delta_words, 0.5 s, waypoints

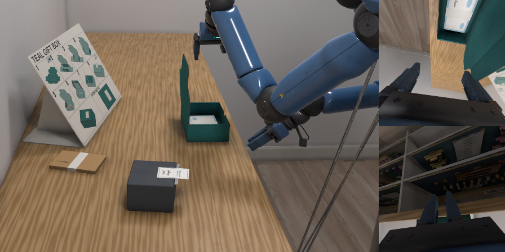R 231 722 1482, -72 68 11, -12 3 -99, 21. L 90 448 1538, -1 82 57, -100 4 -8, 94. Base. Camera 1492, 2 41 91, 100 -4 0

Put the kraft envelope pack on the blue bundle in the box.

R right 0 L left 108 up 30 near 41 tipaway 4 ccw 16 tipright 6 B500500500
